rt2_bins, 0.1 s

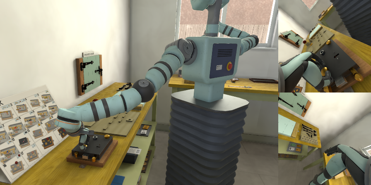R 365 -425 415, 0 0 -100, 100 0 0, 81, tips 13 -10 103, 18 89 104, 3 90 105. L 66 692 39, 3 -2 -100, -75 66 -4, 7, tips 17 -25 90, 16 -53 92, 6 -37 53. Base. Camera -631 953 478, 76 -59 -27, -60 -80 2

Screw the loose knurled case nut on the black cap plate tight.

0 128 128 128 128 128 128 0 128 128 128 128 128 128 128 128 128 127 128 129 128 127 128 255 128 128 128 128 128 128 128 128 128 128 128 128
